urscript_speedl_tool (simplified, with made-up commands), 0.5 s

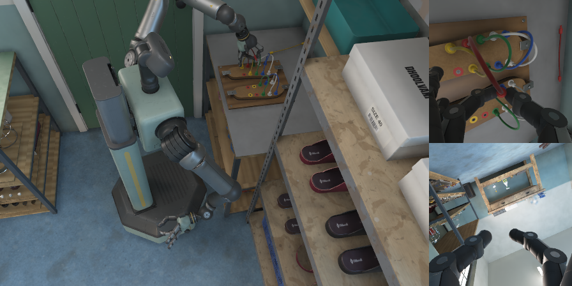R -193 1678 559, -94 7 -34, 30 -30 -90, 22, tips 0 -21 145, 23 103 129, 0 19 147, -23 103 129. L 243 1148 1237, 46 88 9, 89 -46 -6, 6, tips 0 14 144, 23 -79 145, 0 -10 146, -23 -78 145. Base. Camera 2089, 4 84 54, 100 -4 0

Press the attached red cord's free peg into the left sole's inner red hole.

right: speedl(in_tool([0.000, 0.000, 0.000, 0.00, 0.00, 0.00]), a=5)
right: rq_move(210)
right: set_thumb([0.000, 0.000, 0.000])
right: set_index([0.000, 0.000, 0.000])
right: set_middle([0.000, 0.000, 0.000])
right: set_ring([0.000, 0.000, 0.000])
left: speedl(in_tool([-0.036, -0.088, 0.022, 0.06, 0.22, 1.39]), a=5)
left: rq_move(255)
left: set_thumb([0.000, 0.000, 0.000])
left: set_index([0.000, 0.000, 0.000])
left: set_middle([0.000, 0.000, 0.000])
left: set_ring([0.000, 0.000, 0.000])
set_base([0.000, 0.000, 0.000])
